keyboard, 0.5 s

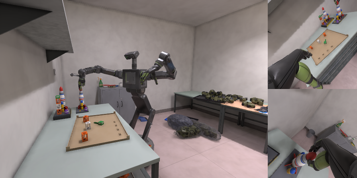R -622 212 1406, -1 100 0, -50 -1 87, 23, tips 14 27 124, 24 65 126, 6 66 125, -10 43 56, -22 42 51. L 116 95 913, -1 100 0, 99 1 16, 96, tips 15 12 123, 21 -106 124, 4 -106 125, -13 -107 122, -28 -104 102. Base. Camera 459, 0 15 99, 100 0 0

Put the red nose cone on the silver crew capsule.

R> a1 w2 q42 z15 thumb 0 -10 1 index 0 13 0 middle 0 11 1 ring 0 -3 5 little 0 -2 4
